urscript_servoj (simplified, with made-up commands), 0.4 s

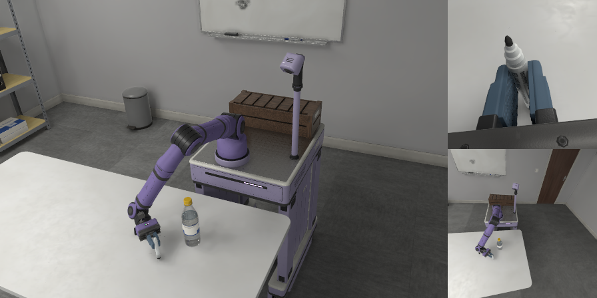R joints -5 66 -32 98 -66 -91 -151, 916 -105 918, 51 81 -30, 85 -53 -1, 14. Camera 1875 779 2128, -75 -41 -52, -45 89 -5
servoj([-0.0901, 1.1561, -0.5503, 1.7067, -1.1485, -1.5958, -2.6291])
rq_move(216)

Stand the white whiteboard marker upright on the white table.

servoj([-0.0887, 1.1607, -0.5486, 1.7031, -1.1471, -1.5955, -2.6304])
rq_move(236)
